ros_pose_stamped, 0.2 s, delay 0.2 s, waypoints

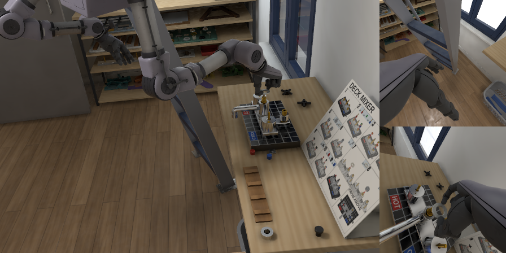R 443 -319 169, 0 -1 -100, 100 6 0, 18, tips 16 24 108, 23 69 110, 5 45 65, -12 42 58, -27 39 53. L 159 251 219, 9 -53 -84, -70 -63 32, 96, tips 15 12 123, 26 -105 124, 5 -106 125, -16 -106 122, -40 -102 103. Base. Camera -456 -1182 867, 44 70 -56, 80 -59 -10
right_pose: {position: {x: 0.4428, y: -0.3185, z: 0.1691}, orientation: {x: 0.686, y: 0.728, z: -0.002, w: 0.001}}
right_gripper: {position: 0.0183}
right_thumb: {thumb_x: 0.0155, thumb_y: 0.0236, thumb_z: 0.1082}
right_index: {index_x: 0.0229, index_y: 0.0692, index_z: 0.1099}
right_middle: {middle_x: 0.0050, middle_y: 0.0445, middle_z: 0.0647}
right_ring: {ring_x: -0.0116, ring_y: 0.0418, ring_z: 0.0575}
right_little: {little_x: -0.0275, little_y: 0.0391, little_z: 0.0525}
left_pose: {position: {x: 0.1589, y: 0.2507, z: 0.2190}, orientation: {x: 0.892, y: -0.355, z: 0.147, w: 0.240}}
left_gripper: {position: 0.0960}
left_thumb: {thumb_x: 0.0150, thumb_y: 0.0120, thumb_z: 0.1231}
left_index: {index_x: 0.0259, index_y: -0.1054, index_z: 0.1244}
left_middle: {middle_x: 0.0050, middle_y: -0.1062, middle_z: 0.1253}
left_ring: {ring_x: -0.0161, ring_y: -0.1063, ring_z: 0.1217}
left_little: {little_x: -0.0397, little_y: -0.1020, little_z: 0.1032}
base: {forward: 0.0000, left: 0.0000, turn_left: 0.000}

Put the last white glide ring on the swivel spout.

right_pose: {position: {x: 0.4487, y: -0.3085, z: 0.1629}, orientation: {x: 0.685, y: 0.728, z: -0.002, w: 0.001}}
right_gripper: {position: 0.0030}
right_thumb: {thumb_x: 0.0163, thumb_y: 0.0274, thumb_z: 0.1070}
right_index: {index_x: 0.0229, index_y: 0.0653, index_z: 0.1083}
right_middle: {middle_x: 0.0050, middle_y: 0.0446, middle_z: 0.0648}
right_ring: {ring_x: -0.0114, ring_y: 0.0411, ring_z: 0.0578}
right_little: {little_x: -0.0271, little_y: 0.0375, little_z: 0.0538}
left_pose: {position: {x: 0.1586, y: 0.2507, z: 0.2186}, orientation: {x: 0.891, y: -0.355, z: 0.146, w: 0.241}}
base: {forward: -0.0002, left: 0.0002, turn_left: -0.001}
